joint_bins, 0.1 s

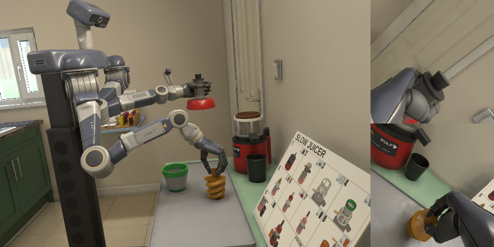R joints 56 38 -69 95 28 -71 14, 537 -233 108, 0 0 -100, 99 12 0, 13, tips 16 32 124, 21 59 125, 4 61 125, -12 54 122, -28 56 109. L joints -89 66 98 119 -16 -5 39, 535 176 388, 99 -17 0, -17 -98 -4, 6, tips 15 -28 121, 21 -52 124, 4 -45 121, -12 -50 122, -27 -54 107. Torso joints 593. Base. Camera 558 -1257 502, -11 97 -20, 99 9 -10

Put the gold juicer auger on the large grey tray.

128 128 128 128 128 128 128 0 127 127 129 128 128 128 128 128 128 128 128 128 128 128 128 128 128 128 128 128 128 128 0 128 128 128 128 128 128 128 128 128 128 128 128 128 128 128 128 128 128 128
